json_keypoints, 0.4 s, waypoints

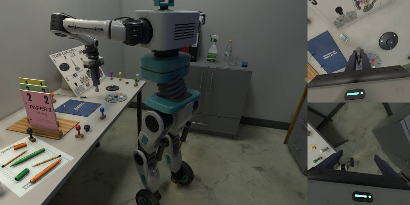R 457 -428 955, 0 0 -100, -30 -95 0, 128. L 449 204 850, 0 0 -100, 21 -98 0, 18. Base. Camera -627 837 1313, 60 -67 -44, -74 -68 2
{"right": {"points": [456.1, -428.4, 1075.1, 478.6, -357.4, 955.4, 434.4, -498.7, 954.8]}, "left": {"points": [448.3, 203.8, 970.2, 452.6, 185.2, 850.2, 444.8, 222.0, 850.1]}, "base": [0.0, 0.0, 0.000]}

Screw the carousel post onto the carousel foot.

{"right": {"points": [455.5, -428.6, 1075.1, 477.9, -357.8, 955.2, 433.8, -499.0, 954.9]}, "left": {"points": [466.6, 139.0, 1040.2, 476.9, 129.4, 920.2, 457.5, 148.8, 920.1]}, "base": [-0.1, 0.0, 0.000]}
